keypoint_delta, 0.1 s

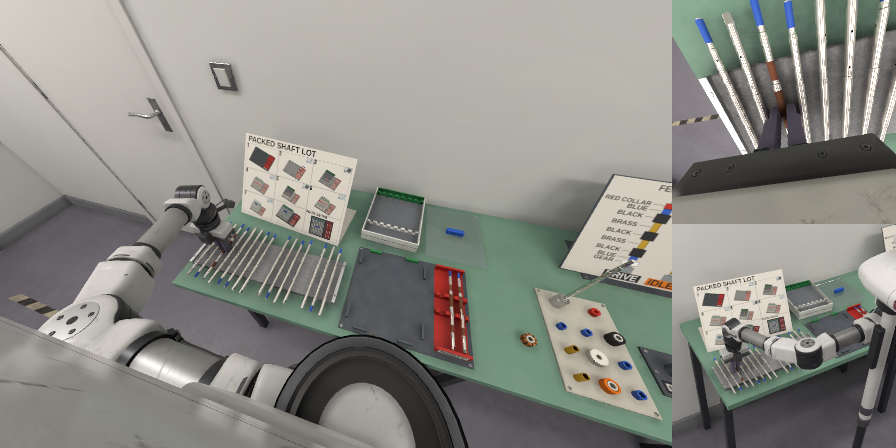R -374 619 440, 0 100 0, 96 0 -27, 9. Base. Head 16 49. Camera 1447, 0 75 66, 100 0 0

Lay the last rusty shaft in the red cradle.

R501495500509500497491500502 B500500500
